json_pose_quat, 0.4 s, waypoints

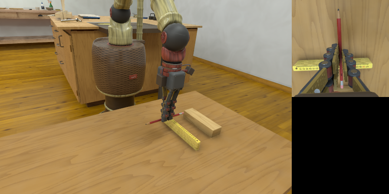R 743 -189 86, 0 -1 -100, -100 8 0, 6. Camera 1150 -585 441, -72 53 -45, 57 82 4
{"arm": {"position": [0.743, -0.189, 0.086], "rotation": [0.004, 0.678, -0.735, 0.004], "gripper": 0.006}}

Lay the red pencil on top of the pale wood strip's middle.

{"arm": {"position": [0.770, -0.068, 0.085], "rotation": [0.002, 0.677, -0.736, 0.002], "gripper": 0.004}}
